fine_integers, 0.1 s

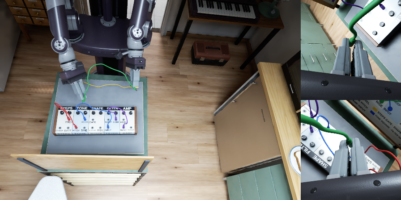R 506 -65 248, 69 35 -64, 68 -62 39, 8. L 430 158 250, 73 4 -68, -61 -42 -68, 9. Base. Camera 925 106 1111, -43 13 -89, 1 99 14
50592,-6462,24789,24692,13530,13260,796,43029,15822,24991,-21346,13401,-8925,893,0,0,0

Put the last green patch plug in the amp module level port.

52963,-4282,24793,25632,13757,13963,38,45361,15163,25091,-22224,13175,-10578,21,4,-1,0
